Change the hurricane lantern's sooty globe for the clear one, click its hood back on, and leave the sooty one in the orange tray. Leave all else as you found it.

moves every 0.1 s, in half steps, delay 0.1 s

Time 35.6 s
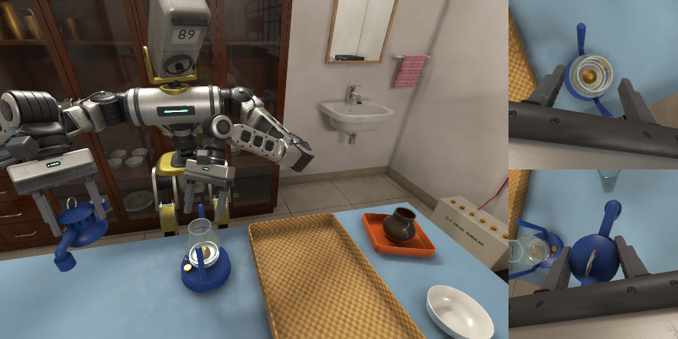C531 R425576325532586461423500436056e346561372 L472594354483585450405500533073e536583410

R579504541 L584478558490502503500
R585506546 L587486557490502503500
R589508549 L590488557489502504500
R589508549 L584490555490502503500
R589508549500498500500 L573492549493502502500
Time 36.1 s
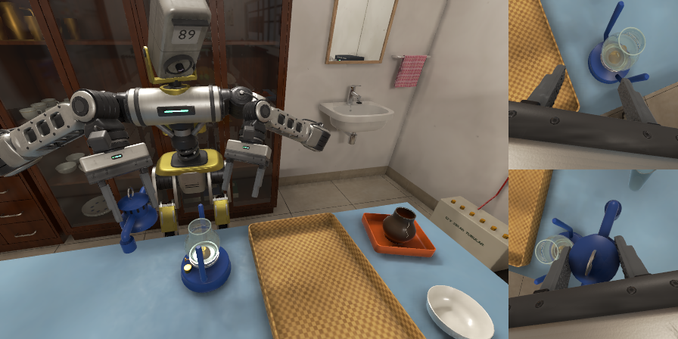C531 R446578337532586461423500436056e361560366 L495588369479579443406500534073e555578436

R585510546 L557492537493500502500
R582514541 L539494524
R569526534 L520498513497500500500
R553538522
R533540512
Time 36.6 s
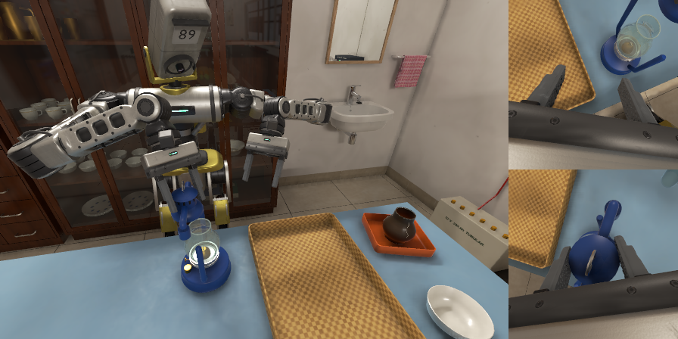C531 R467583348532587461424500436056e381560363 L506587376478576439406500534073e563564462

R518532506 L500500500
R508518503
R503506502
R500500500
hold
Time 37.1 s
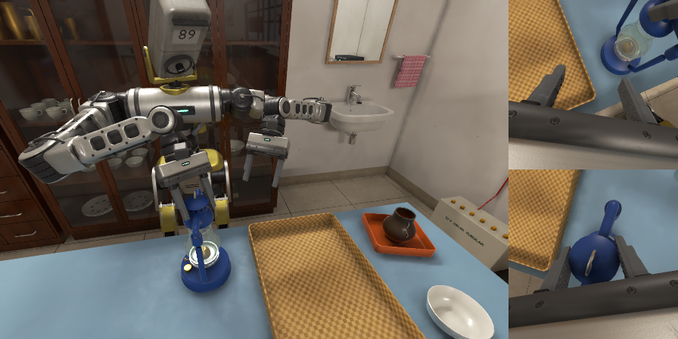C531 R471589349532586462424500435056e385563364 L506587376478576439406500534073e563563463

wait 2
R500508500
R501518498499500502500
R501526498
R500526500
R499528502502500501500
